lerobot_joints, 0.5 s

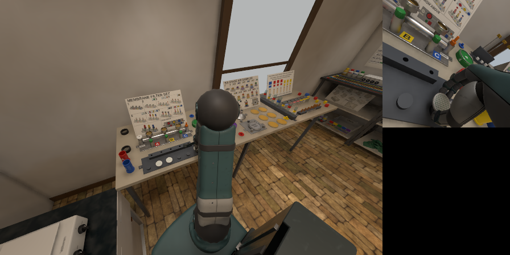R joints 36 17 135 -9 0, 431 -255 43, 0 -1 -100, 81 -59 1, 34, tips 15 21 125, 25 69 126, 6 71 125. Torso joints 549. Base. Head -38 41. Camera 6 121 709, 60 -47 -65, -62 -79 0
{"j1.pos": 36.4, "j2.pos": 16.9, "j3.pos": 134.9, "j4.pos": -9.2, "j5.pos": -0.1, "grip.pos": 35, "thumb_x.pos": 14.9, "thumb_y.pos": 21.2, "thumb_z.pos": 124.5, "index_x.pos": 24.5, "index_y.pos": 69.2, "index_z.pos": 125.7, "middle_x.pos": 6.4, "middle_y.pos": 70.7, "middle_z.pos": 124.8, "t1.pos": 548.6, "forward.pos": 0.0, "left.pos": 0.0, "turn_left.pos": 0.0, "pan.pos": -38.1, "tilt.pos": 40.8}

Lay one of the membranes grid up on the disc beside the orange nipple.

{"j1.pos": 31.1, "j2.pos": 16.8, "j3.pos": 118.9, "j4.pos": 7.3, "j5.pos": -0.1, "grip.pos": 20, "thumb_x.pos": 16.9, "thumb_y.pos": 31.2, "thumb_z.pos": 122.5, "index_x.pos": 23.2, "index_y.pos": 64.1, "index_z.pos": 124.7, "middle_x.pos": 6.4, "middle_y.pos": 67.9, "middle_z.pos": 124.1, "t1.pos": 548.6, "forward.pos": 0.0, "left.pos": 0.0, "turn_left.pos": 0.0, "pan.pos": -38.0, "tilt.pos": 40.7}
